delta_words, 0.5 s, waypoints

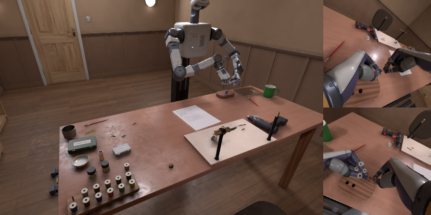R 526 530 1395, 20 94 26, 44 15 -89, 0, tips 14 41 124, 17 50 125, 6 43 71, -10 40 63, -21 40 57. L 561 534 1416, -86 38 -35, -43 -15 89, 0, tips 12 -41 124, 18 -46 124, 6 -43 69, -10 -40 61, -21 -40 55. Base. Camera 660, 0 47 88, 100 -1 0

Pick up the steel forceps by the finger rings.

R up 12 away 1 open 1t503524489i505476488m500500494r500500495l500501496 L right 1 up 13 tipaway 0t508468485i506527483m500499495r500500496l500499497 B500500500
